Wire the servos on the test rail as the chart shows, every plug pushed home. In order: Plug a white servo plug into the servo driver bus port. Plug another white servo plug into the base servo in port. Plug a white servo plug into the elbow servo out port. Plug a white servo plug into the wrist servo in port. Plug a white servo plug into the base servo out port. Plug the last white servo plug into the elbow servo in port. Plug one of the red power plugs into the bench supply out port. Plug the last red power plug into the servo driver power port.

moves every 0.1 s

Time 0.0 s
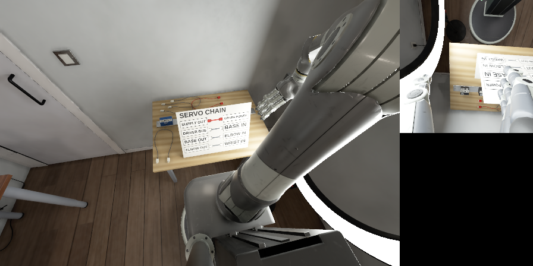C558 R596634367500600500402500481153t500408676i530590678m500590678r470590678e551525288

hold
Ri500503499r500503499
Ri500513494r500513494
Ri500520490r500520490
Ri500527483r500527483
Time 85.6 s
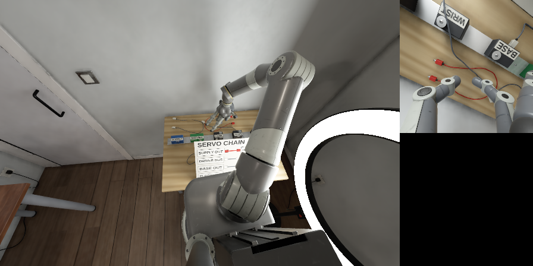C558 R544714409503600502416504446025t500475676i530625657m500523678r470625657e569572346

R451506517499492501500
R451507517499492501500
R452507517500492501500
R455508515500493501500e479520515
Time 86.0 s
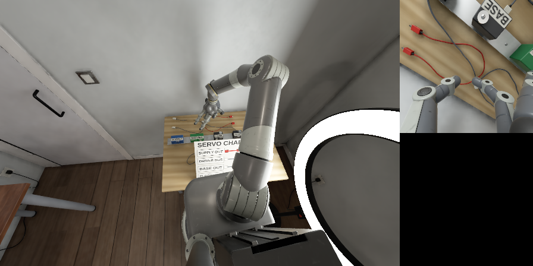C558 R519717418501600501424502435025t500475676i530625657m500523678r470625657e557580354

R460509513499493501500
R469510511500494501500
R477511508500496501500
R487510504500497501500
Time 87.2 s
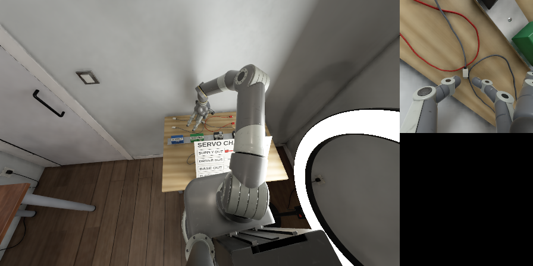C558 R506726422500600500432500427023t500476676i530625657m500522678r470625657e548592361

R501514499500498500500
R501513499
R500509500
R500504500
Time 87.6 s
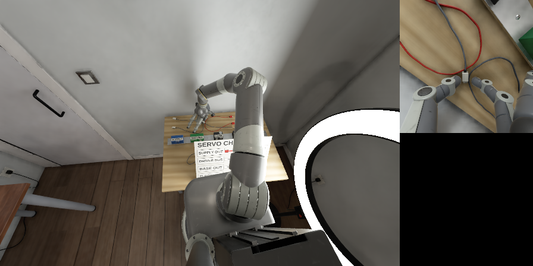C558 R506731422500600500433500426023t500476676i530625657m500522678r470625657e548595362

R501502499
R503501498t500499500
R505501496
R507501495
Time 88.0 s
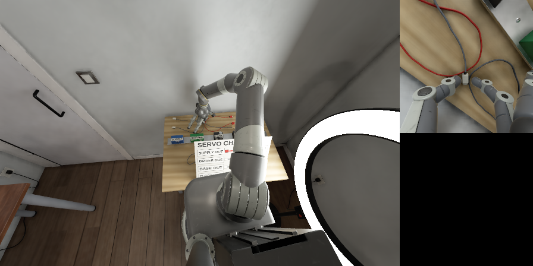C558 R507731421500600500433500426023t500476676i530625657m500522678r470625657e548595362

R506501495
R504501497
hold
Rt500499501
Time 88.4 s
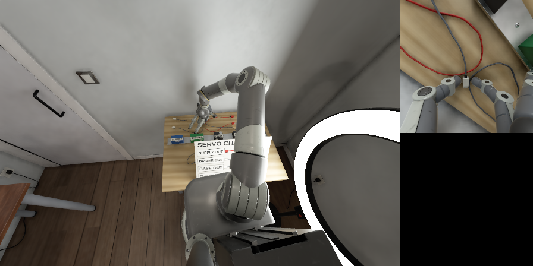C558 R508731420500600500433500426023t500476675i530625657m500522678r470625657e550594361

Rt500503501m500496500
R500502499t500504500m500495500
Rt500505500m500495500
Rt500505500m500495500
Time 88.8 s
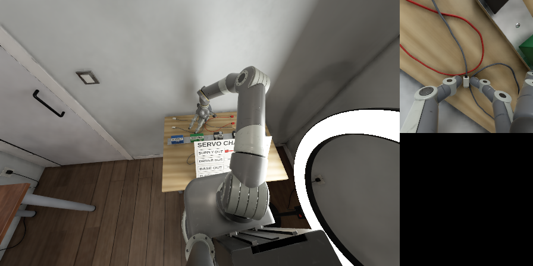C558 R509731420500600500433500426015t500479676i530625657m500517678r470625657e550594361

Rt500505500m500495500
Rt500505500m500495500
Rt500502499m500498499
Rt500507497i500498501m500490496r500497503
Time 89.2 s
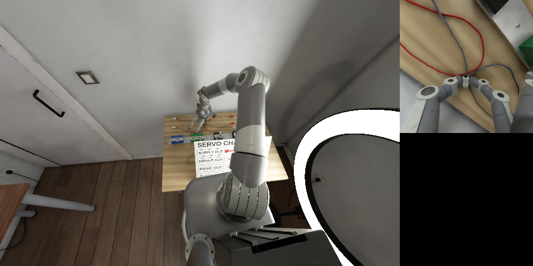C558 R509731420500600500433500426011t500481676i530625657m500515679r470625657e550593361

Rt500512495i500494505m500482492r500493506
Rt500515494i500493506m500478490r500493506
Ri500492506r500492506
Ri500492506r500492506
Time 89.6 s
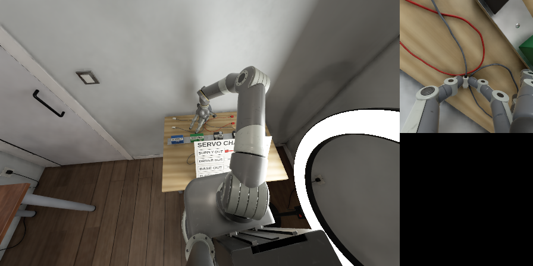C558 R509731420500600500432500426008t500482675i530616664m500513678r470616664e550594361

Ri500492506r500492506
Rt500517494i500492505m500476489r500492505
R499500499t500520492i500492505m500471486r500492505
R499497499i500492505m500471485r500492505
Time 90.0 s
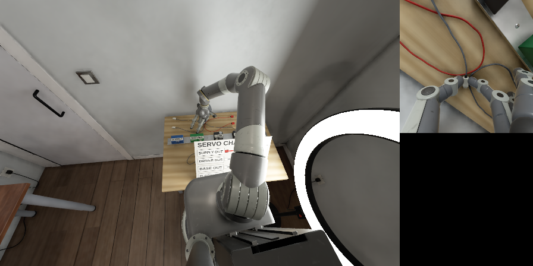C558 R509731420500600500433500426008t500482676i530606671m500513678r470606671e550594361

R499493499t500520491i500492505r500492505
R500490500m500470484r500494503
R500493500
hold
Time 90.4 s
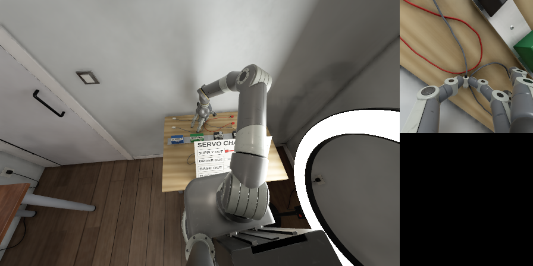C558 R508728420500600500433500426007t500482676i530599675m500513678r470599675e550591360

Rr500497501
hold
R500499500r500496501
R501495499
R502490498
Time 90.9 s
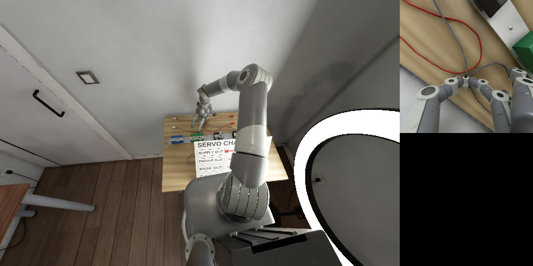C558 R509726419500600500433500426007t500482676i530599675m500513678r470594676e550591360

R504482495500501500500
R506476491500502500500
R511471484500504500500
R515470477500506500500
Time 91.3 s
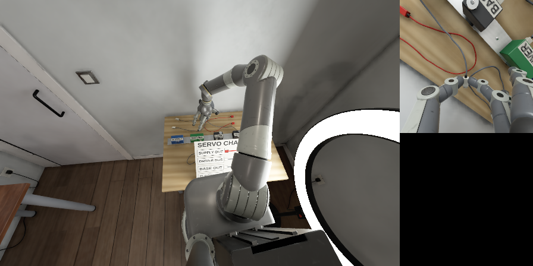C558 R512717415500600500430500429007t500483676i530599675m500513678r470594676e553580355

R518473472500509500500e517468479
R520479468499510500500
R524485466499511500500
R525490465499512501500
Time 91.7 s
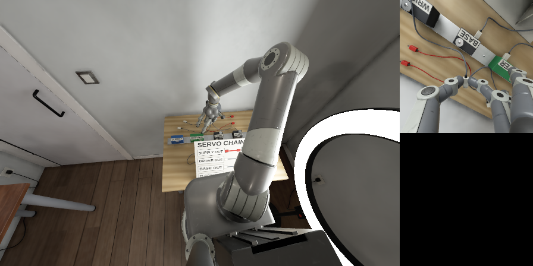C558 R522706400500600501419500442007t500483676i530599675m500513678r470594676e560566346

R527494466499513501500
R531497468499513500500
R534500472499514500500
R536503476500515500500
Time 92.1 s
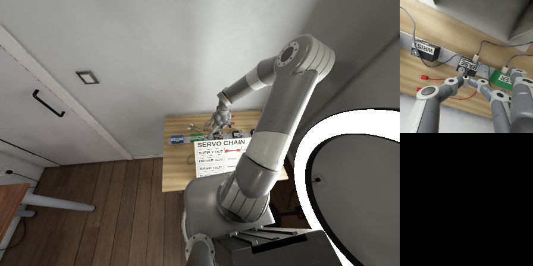C558 R536705386499600501408500461007t500483676i530599675m500513678r470594676e566557336

R538505480500515500500
R540506484500514500500
R542509486499514500500
R541511488499513500500
